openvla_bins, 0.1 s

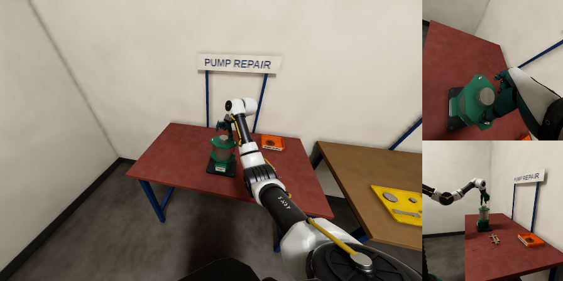R 71 -36 785, -1 79 62, -67 -47 58, 67, tips 15 -9 124, 15 102 125, 6 43 74, -10 40 66, -22 39 59. Base. Camera 733, 0 -78 -62

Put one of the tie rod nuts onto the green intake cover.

140 130 119 128 127 127 131 128 130 127 128 125 126 128 128 128 128 128 128 128 128 128 128 128 128
